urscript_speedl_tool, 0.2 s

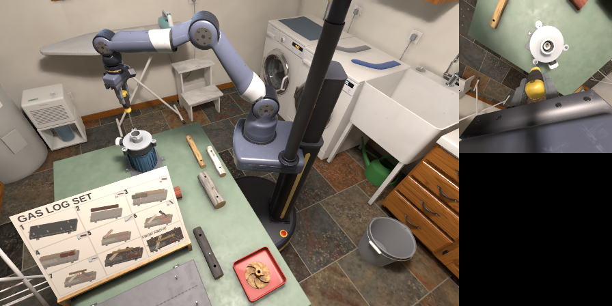R -400 600 835, 0 100 -1, -20 -1 -98, 31. Base. Camera 1724, 3 74 68, 100 -5 0

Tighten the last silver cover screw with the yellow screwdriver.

speedl(in_tool([0.000, 0.000, 0.000, -0.01, 0.00, 0.02]), a=5)
rq_move(205)
set_base([0.000, 0.000, 0.00])
